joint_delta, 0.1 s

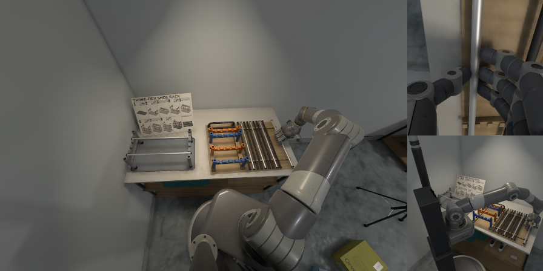R joints 19 70 14 60 -29 62 -141, 739 -130 39, -3 6 -100, -47 88 7, 8, tips 0 -17 175, 30 14 178, 0 14 178, -30 15 178. Torso joints 775. Base. Head 24 57. Camera 4 185 911, 50 23 -83, 41 -91 0

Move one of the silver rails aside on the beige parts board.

R500500500500500500500503t500498500i500501500m500501500r500501500
